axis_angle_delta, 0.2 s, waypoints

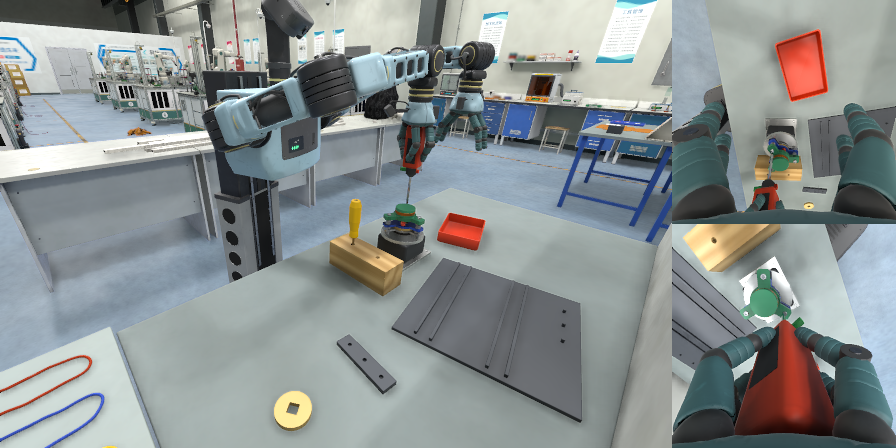R 440 39 283, 0 1 -100, -65 76 0, 16, tips 19 -15 129, 19 17 130, -19 19 131, -19 -17 130. L 535 206 301, 0 0 -100, 94 -34 0, 112, tips 19 66 131, 19 -66 131, -19 -66 131, -19 66 131. Base. Camera 612 -778 476, -39 81 -44, 90 44 2

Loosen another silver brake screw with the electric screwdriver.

right position: 0.0 0.0 0.6; rotation: 0.50 0.76 -0.42 0.7; gripper: 0.2; thumb: -0.1 2.7 -1.6; index: 0.0 -4.1 -2.9; middle: 0.1 -4.3 -3.0; ring: 0.1 4.2 -3.0
left position: 0.1 0.0 -0.1
base: 0.0 -0.1 0.0
